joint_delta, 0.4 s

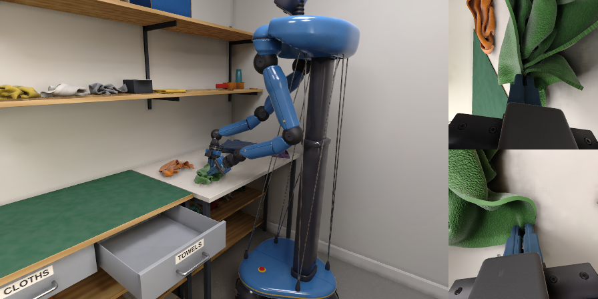R joints -33 32 38 18 -62 -67, 505 130 818, -2 31 -95, 100 5 0, 8. L joints 4 -31 101 -32 -18 -53, 383 272 857, 79 21 -57, -55 -15 -82, 4. Torso joints 796. Base. Camera -592 1381 1383, 60 -76 -25, -79 -62 1

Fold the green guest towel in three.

R498415706458415544494 L507488583669429328501 B500500500
